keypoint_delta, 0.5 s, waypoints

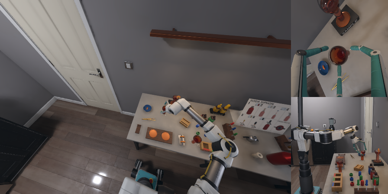R 206 875 533, -4 86 52, 7 52 -85, 88, tips 0 -50 199, 44 25 199, -44 25 200. Base. Camera 982, 0 78 62, 100 0 0

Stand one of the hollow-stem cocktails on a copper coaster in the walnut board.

R500500500500507490500495511t500508500i494496500m506497500 B500500500
